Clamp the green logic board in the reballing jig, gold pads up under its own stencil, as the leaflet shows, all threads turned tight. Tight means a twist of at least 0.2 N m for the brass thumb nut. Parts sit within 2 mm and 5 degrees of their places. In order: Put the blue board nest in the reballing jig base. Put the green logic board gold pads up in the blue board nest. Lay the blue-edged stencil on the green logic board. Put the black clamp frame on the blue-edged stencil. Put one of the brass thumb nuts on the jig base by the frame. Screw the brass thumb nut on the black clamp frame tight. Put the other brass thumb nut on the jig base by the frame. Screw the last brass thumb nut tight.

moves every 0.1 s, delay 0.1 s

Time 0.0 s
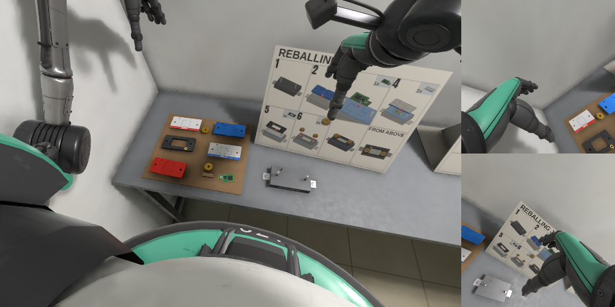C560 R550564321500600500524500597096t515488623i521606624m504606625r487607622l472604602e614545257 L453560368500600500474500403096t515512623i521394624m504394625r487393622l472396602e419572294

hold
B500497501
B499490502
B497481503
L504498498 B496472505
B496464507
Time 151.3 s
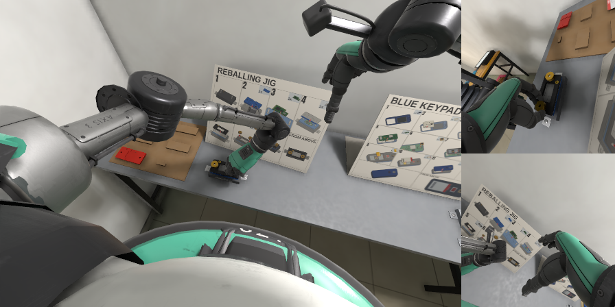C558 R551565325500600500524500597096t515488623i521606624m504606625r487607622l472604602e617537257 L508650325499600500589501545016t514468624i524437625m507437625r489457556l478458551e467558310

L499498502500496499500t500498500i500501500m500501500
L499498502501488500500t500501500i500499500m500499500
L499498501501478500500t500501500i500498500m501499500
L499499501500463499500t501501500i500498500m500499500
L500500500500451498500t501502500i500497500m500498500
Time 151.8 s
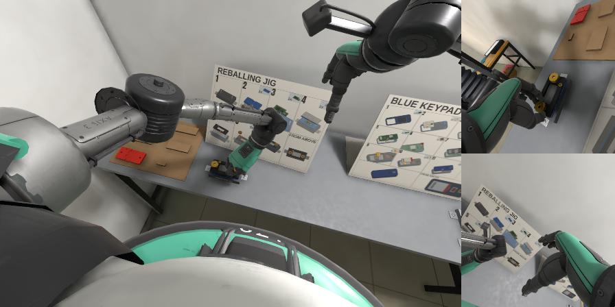C558 R551565325500600500524500597096t515488623i521606624m504606625r487607622l472604602e617537257 L508650326499600500570501571021t513471624i524435625m507434626r489457556l478458551e465559310

L499501499500446498500t501506500i500494500m500495499r500502502l500501502e472505504
L499501499501445499500t501506500i500496500m500495499r500501504l501502503
L499500499500444499500r501503505l501502505
L499500499500444499500t501502500m500499500r500501506l500500504e448505498
L499500499500444499500r500500504l500500502
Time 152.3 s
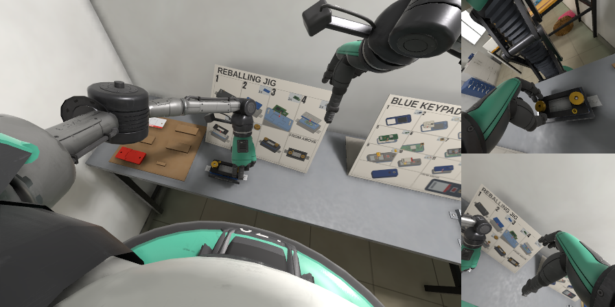C558 R551565325500600500524500597096t515488623i521606624m504606625r487607622l472604602e617537257 L507650326499600500476500597032t514476624i524430625m507428625r490460561l478460556e445562310

L499500498501444499500r500500504l500500502
L499500498501444498500r500500502e444498487
L500499498501446498500r500500502l501500502
L500500498500452499500r500500502
L501500499500459499500l501500501
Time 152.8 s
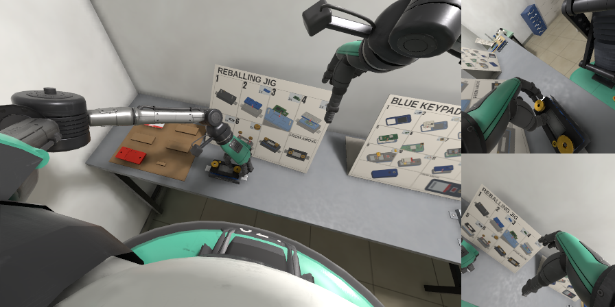C558 R551565325500600500524500597096t515488623i521606624m504606625r487607622l472604602e617537257 L507650325499600500406499534032t515477624i524430625m507429625r490460565l479460558e420561304

L501500499501463499500l500500501
L501499499501466499500
L501499498501468498500
L501499498501469498500
L501499498501466499500
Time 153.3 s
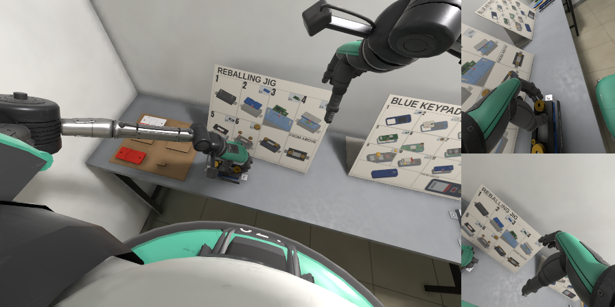C558 R551565325500600500524500597096t515488623i521606624m504606625r487607622l472604602e617537257 L507650324500600500404500472032t515477624i524430625m507429625r490460566l478460559e411562299

L501499499501460500500
L501500500502453500500
L501499500502448500500
L501499500502446499500
L501499500502445500500
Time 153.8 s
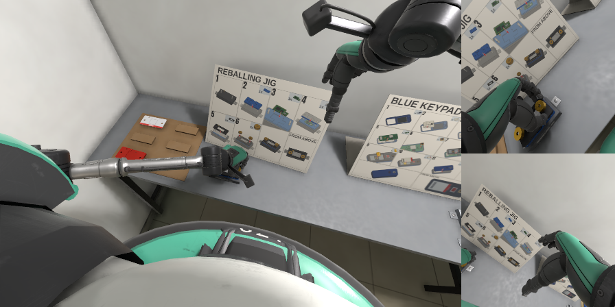C558 R551565325500600500524500597096t515488623i521606624m504606625r487607622l472604602e617537257 L508650324501600500459500409032t515477624i524430625m507429625r490460566l478460559e416581283

L501500499501444500500
L501500499500444500500e552528482
L501500499500446501500
L501500498500456501500
L501500497500468501500
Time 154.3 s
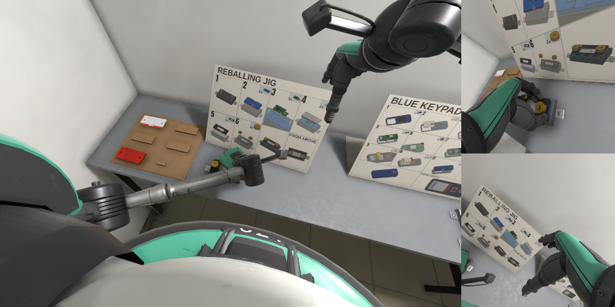C558 R551565325500600500524500597096t515488623i521606624m504606625r487607622l472604602e617537257 L508649325501600501552500414032t515477624i524430625m507429625r490460566l478460559e441594273

L500500498500483501500
hold
L500500499499499501500
hold
L500500500
